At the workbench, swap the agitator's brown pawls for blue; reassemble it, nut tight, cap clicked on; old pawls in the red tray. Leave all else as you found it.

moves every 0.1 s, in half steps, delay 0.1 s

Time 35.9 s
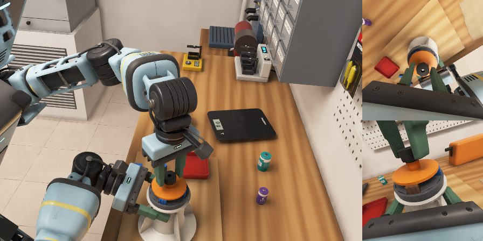C537 R503657372595526481480501402079e435642307 L500636374501600500412501452040e459599436

L500500500500610502500
L500500498500610500500e502504500
L500500500500610500500
L500500500500612500500
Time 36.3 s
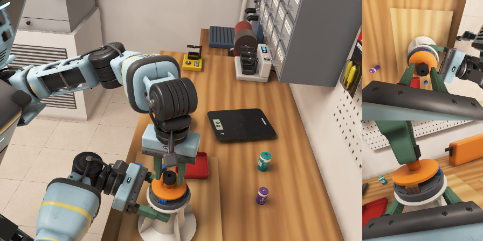C537 R503657372595526481480501402079e435642307 L500635373501600500405500533040e460601436

L500502500500612500500
L500500500500610500500
L500500500500610502500
L500500500502612500500
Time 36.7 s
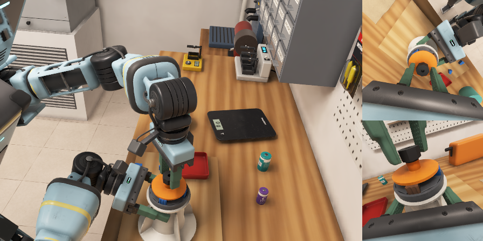C537 R503657372595526481480501402079e435642307 L500636374500600500461500592040e461603436

L500500500500610500500
L500500500500606500500
L500500500500586500500
L500500500502562500500e498496498
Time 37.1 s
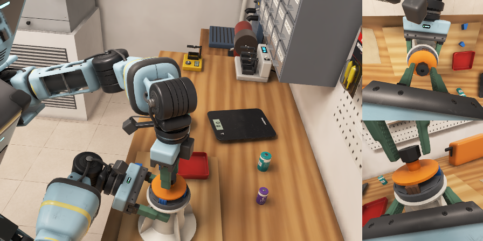C537 R503657372595526481480501402079e435642307 L500636373501600500539500592040e461605436

L500500500502534500500
hold
hold
L500500500500498500460
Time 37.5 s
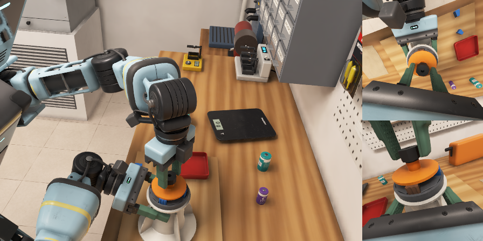C537 R503657372595526481480501402079e435642307 L500636373501600501558499581040e461604436

hold
hold
hold
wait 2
L500500500500462500500
